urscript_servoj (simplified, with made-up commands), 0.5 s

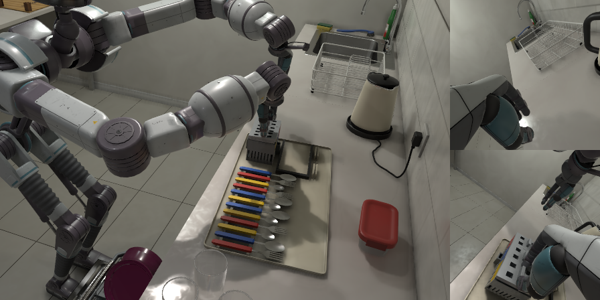R joints 115 19 -71 75 100 -75 -38, 807 103 1024, 3 -1 -100, -3 100 -1, 8, tips 21 37 153, 24 76 155, 8 56 79. L joints 141 47 -104 89 75 -115 128, 790 393 1075, 0 0 -100, 6 -100 0, 25, tips 21 -36 153, 30 -81 155, 5 -81 155. Torso joints 379. Base. Camera 1008 -1040 1699, -23 80 -56, 94 32 7
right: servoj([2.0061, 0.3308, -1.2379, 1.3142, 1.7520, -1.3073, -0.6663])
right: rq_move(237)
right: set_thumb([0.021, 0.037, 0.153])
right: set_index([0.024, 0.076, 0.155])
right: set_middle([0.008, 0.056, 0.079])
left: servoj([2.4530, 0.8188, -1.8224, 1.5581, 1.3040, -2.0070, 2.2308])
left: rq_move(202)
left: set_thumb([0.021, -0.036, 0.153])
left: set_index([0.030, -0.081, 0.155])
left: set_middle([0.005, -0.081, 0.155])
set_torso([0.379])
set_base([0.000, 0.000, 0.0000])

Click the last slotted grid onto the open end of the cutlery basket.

right: servoj([1.9957, 0.3304, -1.2298, 1.3012, 1.7631, -1.3066, -0.6792])
right: rq_move(255)
right: set_thumb([0.024, 0.052, 0.149])
right: set_index([0.026, 0.061, 0.150])
left: rq_move(201)
left: set_index([0.029, -0.081, 0.155])
set_base([0.000, 0.000, -0.0002])
